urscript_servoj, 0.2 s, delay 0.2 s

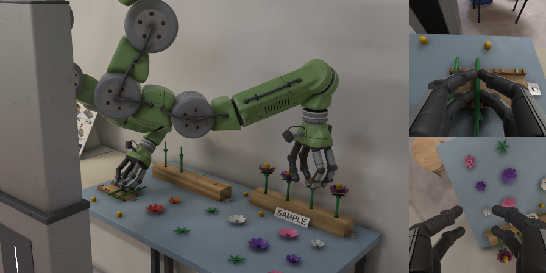R joints 44 -27 87 51 123 145 10, 359 -469 1014, 0 0 -100, 37 93 0, 43, tips 18 -30 147, 18 29 146, -18 29 146, -18 -29 146. L joints 2 10 40 17 116 147 25, 351 224 814, -71 5 -70, 7 100 0, 0, tips 18 6 146, 18 -6 146, -18 -10 147, -18 9 147. Torso joints 803. Base. Camera -666 -940 1453, 75 59 -29, 62 -78 1
servoj([0.7725, -0.4631, 1.5247, 0.8843, 2.1381, 2.5240, 0.1730]) # right
rq_move(168) # right
set_thumb([0.018, -0.030, 0.147]) # right
set_index([0.018, 0.029, 0.146]) # right
set_middle([-0.018, 0.029, 0.146]) # right
set_ring([-0.018, -0.029, 0.146]) # right
servoj([0.0315, 0.1819, 0.6903, 0.2978, 2.0198, 2.5736, 0.4303]) # left
rq_move(255) # left
set_thumb([0.018, 0.006, 0.146]) # left
set_index([0.018, -0.006, 0.146]) # left
set_middle([-0.018, -0.010, 0.147]) # left
set_ring([-0.018, 0.009, 0.147]) # left
set_torso([0.803])
set_base([0.000, 0.000, 0.0000])

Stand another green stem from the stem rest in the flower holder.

servoj([0.7738, -0.4652, 1.5258, 0.8858, 2.1386, 2.5240, 0.1719]) # right
set_index([0.018, 0.030, 0.146]) # right
set_middle([-0.018, 0.030, 0.146]) # right
set_ring([-0.018, -0.030, 0.146]) # right
servoj([0.0319, 0.0772, 0.8528, 0.2943, 1.9839, 2.6213, 0.3871]) # left
set_thumb([0.018, 0.005, 0.145]) # left
set_index([0.018, -0.003, 0.144]) # left
set_middle([-0.018, -0.004, 0.144]) # left
set_ring([-0.018, 0.003, 0.144]) # left
